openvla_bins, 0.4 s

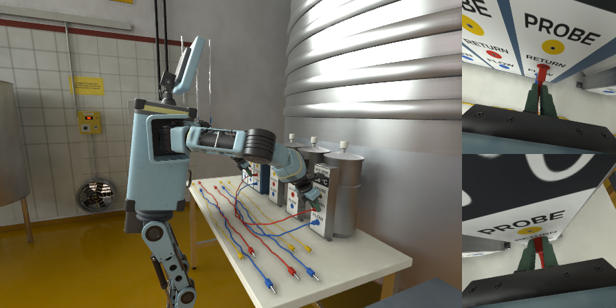R 384 243 985, 52 78 35, 35 17 -92, 15. L 136 144 1523, 53 77 37, 38 17 -91, 6. Base. Camera 546, 1 -98 -18

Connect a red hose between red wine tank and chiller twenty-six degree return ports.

128 128 128 128 128 128 0 138 128 131 128 128 126 0 128 128 128
